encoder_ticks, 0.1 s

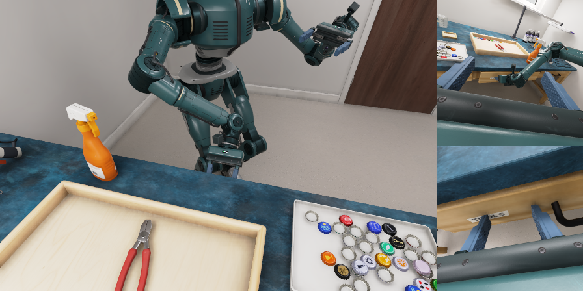R joints 79 37 -119 96 -153 83 129, 531 -302 45, 55 -55 -62, -71 -71 0, 68. L joints 29 41 -11 120 -75 56 -27, 444 109 385, 30 -95 -7, -94 -31 11, 110. Torso joints 314. Camera 973 -559 643, -66 38 -64, 50 87 0
2943,2472,689,3144,309,2995,3520,68,2379,2517,1928,3411,1199,2681,1746,110,314

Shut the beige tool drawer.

2944,2478,689,3111,300,2967,3504,68,2379,2517,1927,3411,1199,2681,1745,110,314
